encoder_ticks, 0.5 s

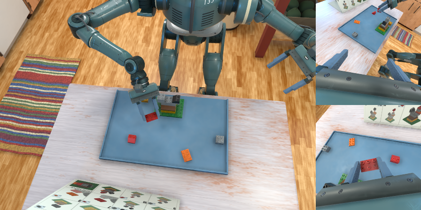R joints 92 48 -97 112 -123 49 48, 553 -110 873, 63 36 -69, 50 -87 0, 47. L joints 12 60 28 111 -70 100 -36, 380 348 978, 33 -69 -64, -90 -44 1, 110. Torso joints 265. Base. Camera 974 49 1735, -48 -14 -87, -18 98 -6
3093,2590,949,3319,643,2601,2593,47,2182,2732,2369,3312,1252,3182,1642,110,265,0,0,2048

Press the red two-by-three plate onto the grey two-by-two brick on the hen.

3114,2488,984,3553,505,3047,3094,37,2188,2737,2365,3311,1256,3181,1646,110,262,0,0,2048
